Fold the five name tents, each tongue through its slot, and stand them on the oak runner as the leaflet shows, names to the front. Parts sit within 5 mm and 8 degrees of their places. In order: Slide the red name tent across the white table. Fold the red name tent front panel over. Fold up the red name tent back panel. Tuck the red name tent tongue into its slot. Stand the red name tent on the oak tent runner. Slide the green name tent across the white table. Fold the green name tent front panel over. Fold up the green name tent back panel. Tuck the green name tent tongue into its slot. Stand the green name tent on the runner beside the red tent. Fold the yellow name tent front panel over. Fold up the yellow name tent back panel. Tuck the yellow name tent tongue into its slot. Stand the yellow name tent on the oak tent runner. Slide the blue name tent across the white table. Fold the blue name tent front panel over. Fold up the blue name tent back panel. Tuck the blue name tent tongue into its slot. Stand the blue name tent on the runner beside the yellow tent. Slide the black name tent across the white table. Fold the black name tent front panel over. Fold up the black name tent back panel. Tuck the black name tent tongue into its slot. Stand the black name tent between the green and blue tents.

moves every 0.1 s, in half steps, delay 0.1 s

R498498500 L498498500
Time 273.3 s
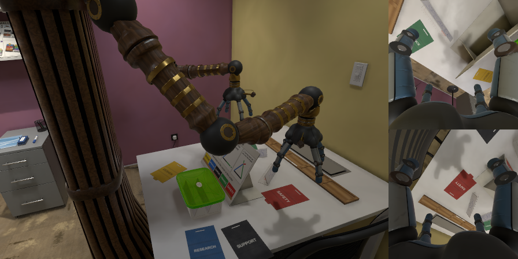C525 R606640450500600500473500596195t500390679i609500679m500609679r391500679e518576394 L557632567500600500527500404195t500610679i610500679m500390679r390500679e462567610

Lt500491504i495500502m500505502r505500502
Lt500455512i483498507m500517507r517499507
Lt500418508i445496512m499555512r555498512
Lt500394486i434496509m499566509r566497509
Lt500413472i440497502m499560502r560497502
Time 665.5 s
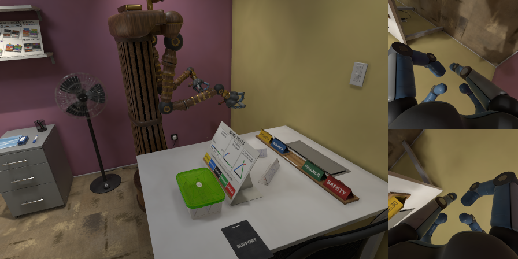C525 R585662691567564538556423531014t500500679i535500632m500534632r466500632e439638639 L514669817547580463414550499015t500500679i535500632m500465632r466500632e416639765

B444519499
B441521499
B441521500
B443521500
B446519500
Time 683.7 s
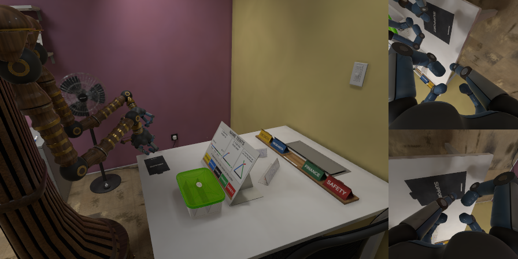C525 R420687564512596524544473586014t500500679i535500632m500534632r466500632e367639455 L412669612547580463414551499015t500500679i535500632m500465632r466500632e314638560

R500498496
R501498494
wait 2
R499498497
B496504497
B487513490
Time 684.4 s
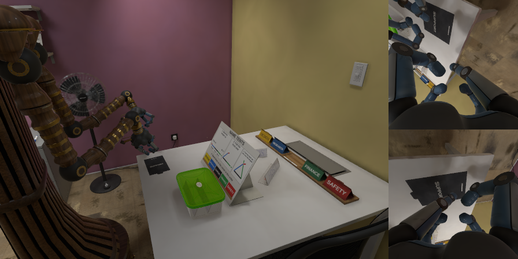C525 R420687563512596524544473586014t500500679i535500632m500534632r466500632e366639454 L412669612547580463414551499015t500500679i535500632m500465632r466500632e313638560

B476524482
B468533477
B463537474
B464536474
B470530478
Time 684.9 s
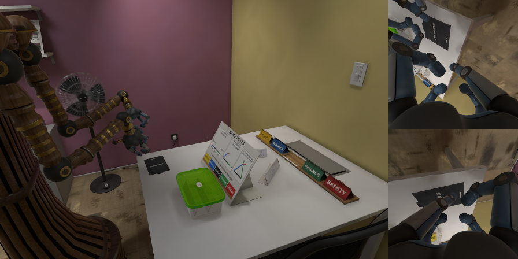C525 R404687561514596523551473582014t500500679i535500632m500534632r466500632e340639457 L399669610544580459414551506015t500500679i535500632m500465632r466500632e296639567

B480521484
B491509492
hold
hold
hold
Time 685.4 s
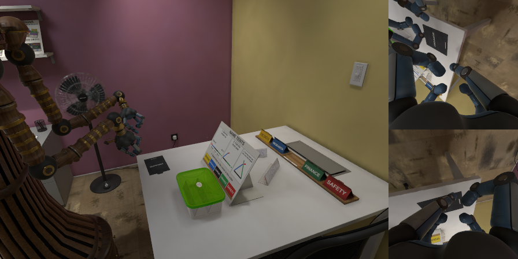C525 R398687560515596522554473580014t500500679i535500632m500534632r466500632e332639458 L395669609542580457414551509015t500500679i535500632m500465632r466500632e292638570

hold
hold
hold
hold
hold
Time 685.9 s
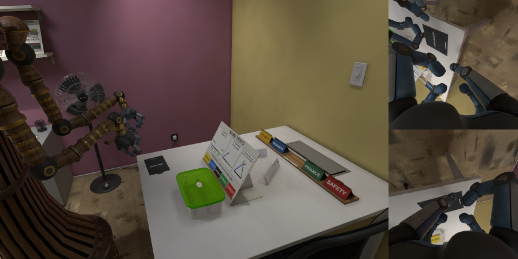C525 R397687560515596522554473580014t500500679i535500632m500534632r466500632e332639458 L395669609543580457414551509015t500500679i535500632m500465632r466500632e292638570

hold
R527502473509478499500 L516516455499482496500
R556504449515458499500 L535532410499464491500
R565506435519452500500 L540538389501460490500
R567506435521450498500 L541536389499458489500
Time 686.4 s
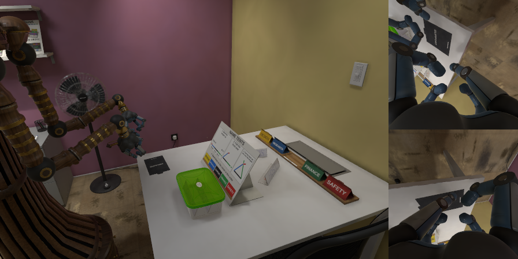C525 R405688554510594532536467587014t500500679i535500632m500534632r466500632e329640454 L400674597552578465416553494015t500500679i535500632m500465632r466500632e278640562

R568508438520452498500 L543538390497458489500
R567508440518452497500 L543540392500458487500
R567508440518452497500 L543540392500458487500
R567506440519452500500 L543538392500460487500
R565510441517454499500 L539540397499462489500
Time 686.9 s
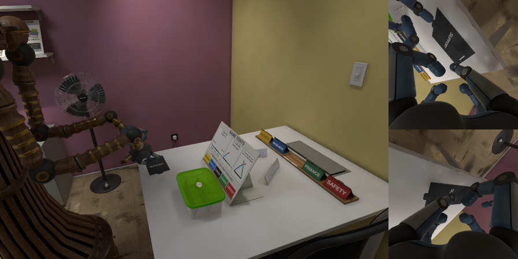C525 R423690537492586550493450586014t500500679i535500632m500534632r466500632e339639453 L413685569567573488429559463015t500500679i535500632m500465632r466500632e264639554

R561516446515458499500 L534540406499466489500
R541534463511470499500 L523550436499476491500
R519550481504484499500 L510560468500488494500
R502538494501494498500 L502542488
R498514499 L497514497
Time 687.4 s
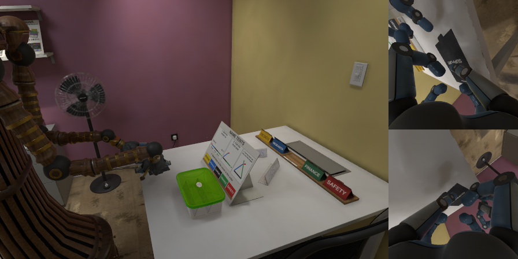C525 R435699527477580555470441574014t500500679i535500632m500534632r466500632e352636454 L420699552573569503442563448015t500500679i535500632m500465632r466500632e265639552

hold
hold
L498500499
hold
R497498501
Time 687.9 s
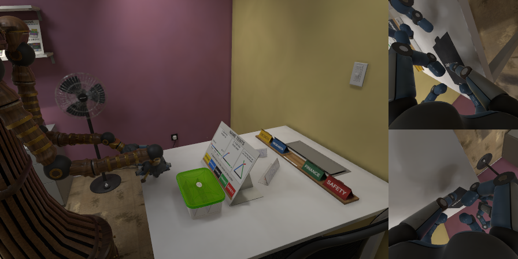C525 R435700527478581554469441575014t500500679i535500632m500534632r466500632e352636453 L420700552573568503443563448015t500500679i535500632m500465632r466500632e265639552

R497498503 L497500501
hold
hold
L500498500
hold
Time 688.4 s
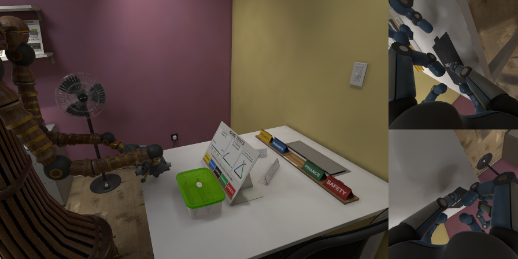C525 R434700527478581554469441575014t500500679i535500632m500534632r466500632e352636454 L420700552573568503443563448015t500500679i535500632m500465632r466500632e265639552

R499502502 L500506500
R498514508 L500522500
R496524511 L501528498500498500500
R496524513500500500500 L501520498
R493518515 L498508499
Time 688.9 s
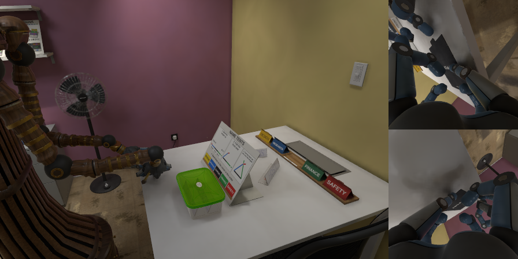C525 R434704529477581554469441575014t500500679i535500632m500534632r466500632e353635454 L420705552573568503443563447012t500497677i535500632m500465632r466500632e266639552

R491508516t500501499
R491502516 Lt500504503
R491500514500500500500 Lt500505503
R492500512t500495502 Lt500507504
R493500510t500495502 Lt500506503
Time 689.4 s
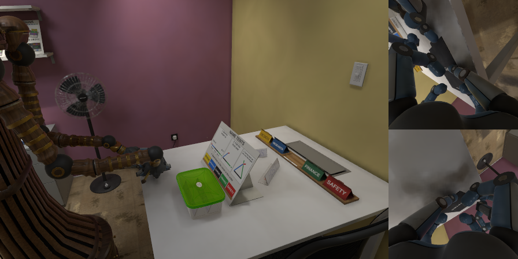C525 R433705533477581554470441575012t500503677i535500632m500534632r466500632e353635455 L420705552573568504443564448011t500496676i535500632m500465632r466500632e266639552

R495498509t500495503 Lt500508504
R496492505t500496502 Lt500509505
R497488501t500496502 Lt500510505
R497488501t500497501 Lt500510505
R497486501500498500500t500501500 Lt500510505
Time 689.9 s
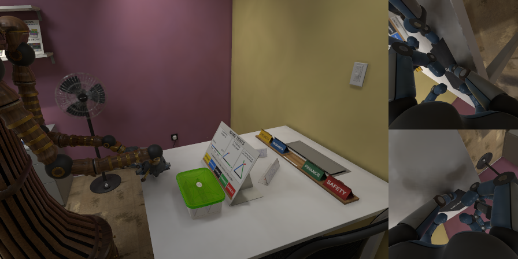C525 R432703534477581554469441575017t500497680i535500632m500534632r466500632e352636455 L420705552573568504443564448012t500497677i535500632m500465632r466500632e266640552

R497484503500496500500t500502499 Lt500511505
R499482504500494500500 Lt500511506
R498480506500492500500 Lt500511506
R496478507500490500500t500501500 Lt500511506
R495476509500492500500 L496506499
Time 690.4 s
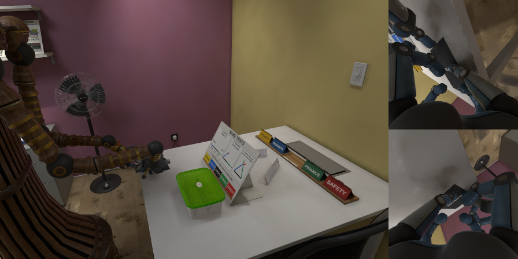C525 R432698535474581553465441573015t500499679i535500632m500534632r466500632e355635456 L421704552573568504444564448013t500498678i535500632m500465632r466500632e266639552

R494478511500492500500 Lt500512506
R494480513500492500500 L496504499
R498484508500492500500 L496502499t500515506
R504496493500492500500 L496502499t500514506
R512510476502492501500 Lt500512505
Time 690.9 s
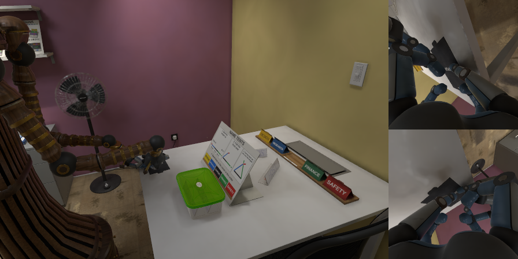C525 R431694536470581551459441570014t500500679i535500632m500534632r466500632e358634457 L421704552573568504444564448016t500501679i535500632m500465632r466500632e266639552

R515526465502492501500 L497504497
R515536471500492500500 L495504496t500510505
R508538496498492499500
R500528513498494499500 L496506499
R497514510 Lt500509504
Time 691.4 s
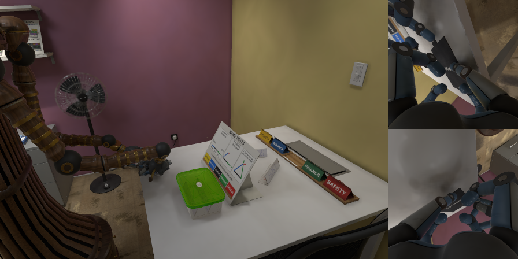C525 R434703533466581548454441566014t500500679i535500632m500534632r466500632e363632457 L421704552573568504443564448016t500501679i535500632m500465632r466500632e266639552

Lt500509504
R498498499501500498500
Lt500508504
hold
R499486502500502500500 L496492499
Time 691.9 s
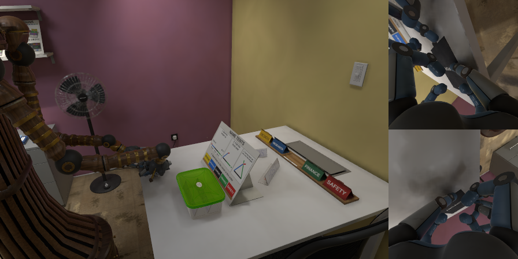C525 R434704533467581549454441566014t500500679i535500632m500534632r466500632e363632457 L421704552573568504443564448016t500501679i535500632m500465632r466500632e266639552

R497454501500508500500 L496460499
R496426499500514500500 L496432499t500506503
R496416499500516500500 L497420501t500495498
R498420493500516500500 L497422503498498499500t500492496
R500432481499518502500 L496434507t500493496
